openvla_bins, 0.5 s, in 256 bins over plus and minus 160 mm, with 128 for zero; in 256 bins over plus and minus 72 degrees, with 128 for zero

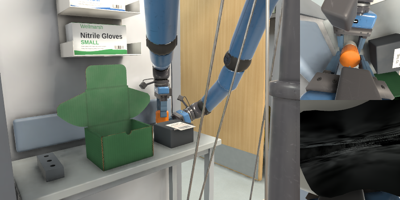R 59 122 1128, -90 40 -18, 26 15 -95, 57. L 54 59 1117, 2 99 16, 17 16 -97, 57. Base. Camera 333, -3 -99 -16

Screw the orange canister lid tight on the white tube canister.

128 128 128 128 128 128 129 128 128 127 129 169 135 195 128 128 128
